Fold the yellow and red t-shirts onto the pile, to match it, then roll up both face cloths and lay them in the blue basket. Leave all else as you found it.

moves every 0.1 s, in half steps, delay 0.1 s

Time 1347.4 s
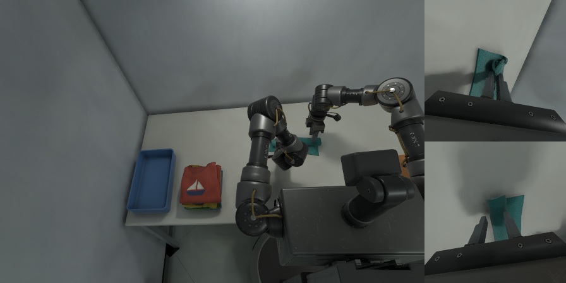C556 R593762415500598481497481402036e633664388 L551764413509563577502422563007e526670389

R500526498498500500497
R500522498
R500516498
R500510498500500500495
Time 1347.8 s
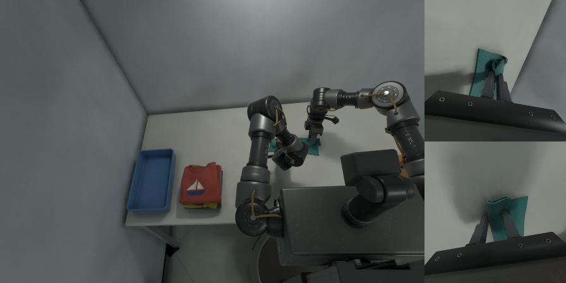C556 R593767415500598479497479402033e632668389 L551764413509563577502422563007e526670389

R499506496500500500490
R501504494
R501504494498500500495
R501506494496500501500
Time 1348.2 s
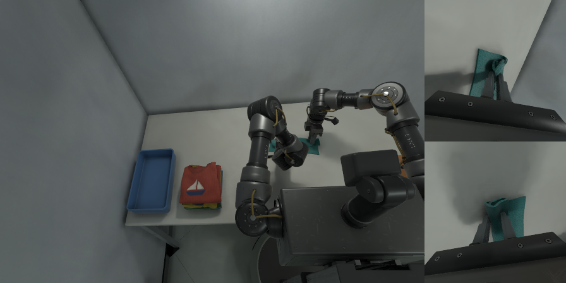C556 R592767414500598479497479402024e632669389 L551764413509563577502422563007e526670389

R501506494494500499494
R501506494494500499500
R500506492492500500493
R500506492492500500500
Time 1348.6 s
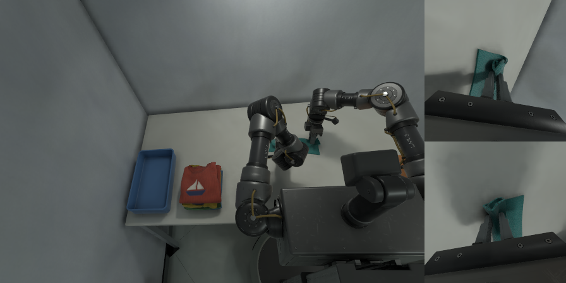C556 R592767414500597476497476403017e631669389 L551764413509563577502422563007e526670389

R501508494492500500493
hold
R501508496498500500494
R501508496498500500494
